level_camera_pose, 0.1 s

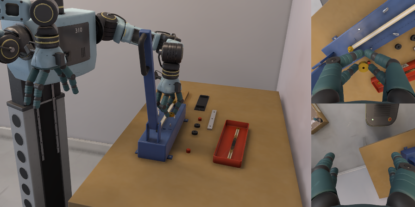R -270 336 854, 0 100 0, 57 0 82, 112, tips 19 -66 131, 19 66 131, -19 66 131, -19 -66 131. L 58 495 1131, -3 100 5, 75 -1 66, 0, tips 19 9 128, 19 -6 127, -19 -17 131, -19 19 131. Base. Camera 640, 1 38 92, 100 -3 0
R433584463500600500557500582112t500500500i500500500m500500500r500500500 L515624533497600505575499566000t500500500i500500500m500500500r500500500 B500500500

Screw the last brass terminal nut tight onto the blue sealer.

L504626530494600504544499590000i500501500m500512496r500488496
